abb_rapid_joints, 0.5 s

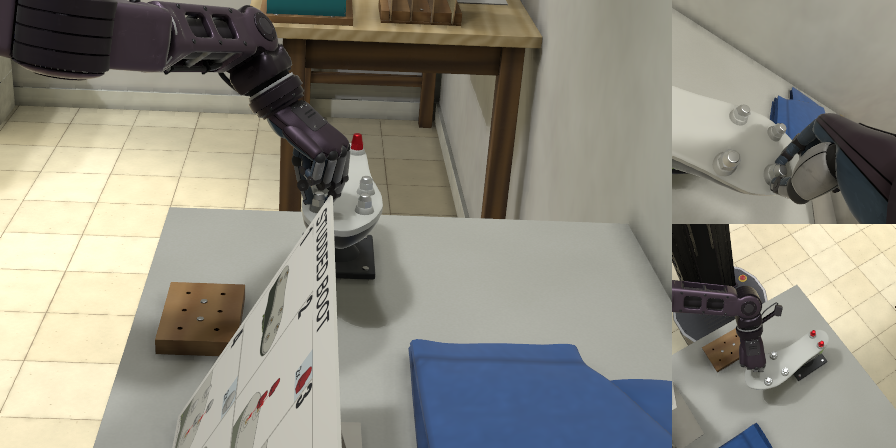R joints 91 35 -105 95 -129 75 -86, 586 -141 966, 0 0 -100, 91 -41 0, 4, tips 8 28 104, 14 50 105, 5 38 52, -8 36 47, -18 35 43. Torso joints 699. Base. Camera 583 -1344 1499, 2 90 -43, 100 0 4
MoveAbsJ [91.4,35.1,-105.0,95.2,-128.5,75.1,-86.0], vmax, fine, tool0;
g_MoveTo 3.9;
Set_thumb [8.1,27.5,104.1];
Set_index [13.6,49.8,105.2];
Set_middle [5.4,38.1,52.3];
Set_ring [-8.4,35.8,47.2];
Set_little [-18.3,35.1,42.6];
Set_torso [698.6];
Set_base [0.0,0.0,0.0];

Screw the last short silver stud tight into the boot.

MoveAbsJ [91.1,33.4,-104.4,93.9,-127.8,79.4,-80.7], vmax, fine, tool0;
g_MoveTo 0.0;
Set_thumb [19.3,43.6,99.1];
Set_index [15.4,36.5,100.2];
Set_middle [5.4,37.6,52.9];
Set_ring [-8.8,35.3,47.0];
Set_little [-17.9,34.3,43.0];
Set_base [0.0,-0.1,0.0];
